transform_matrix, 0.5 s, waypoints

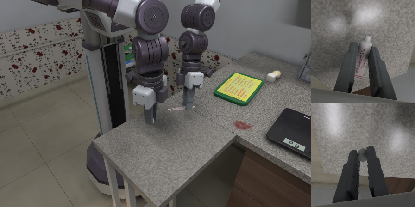R 498 -223 106, 1 0 -100, -33 94 -1, 14. L 499 -55 65, 19 -24 -95, 84 -45 29, 19. Camera 866 -550 536, -59 55 -59, 68 73 0
right matrix: -0.944 -0.331 0.010 0.498 -0.331 0.944 -0.002 -0.223 -0.009 -0.005 -1.000 0.106; gripper: 0.014
left matrix: 0.502 0.843 0.194 0.499 0.857 -0.455 -0.242 -0.055 -0.116 0.288 -0.951 0.065; gripper: 0.019

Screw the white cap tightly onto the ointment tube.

right matrix: -0.552 -0.834 0.002 0.493 -0.834 0.552 -0.004 -0.206 0.002 -0.003 -1.000 0.169; gripper: 0.010
left matrix: 0.880 0.269 0.392 0.498 0.451 -0.732 -0.511 -0.075 0.149 0.626 -0.765 0.095; gripper: 0.015
